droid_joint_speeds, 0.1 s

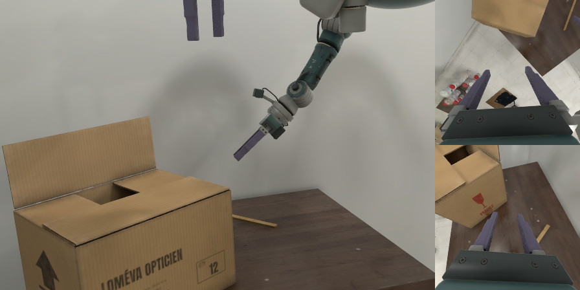R joints -31 43 -21 84 -77 -17 -41, 245 -346 243, 75 -6 -66, -23 -96 -17, 44. L joints 92 13 -77 70 88 -102 -163, 398 55 576, 0 -2 -100, -65 -76 2, 80. Torso joints 992. Camera 576 894 590, -21 -95 -24, -97 23 -6

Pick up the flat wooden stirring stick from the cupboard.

[0.04, -0.41, 0.05, -0.38, 0.08, -0.49, -0.05, 0.45, 0.00, 0.00, 0.00, 0.00, 0.00, 0.00, 0.00, 0.00, -0.001]
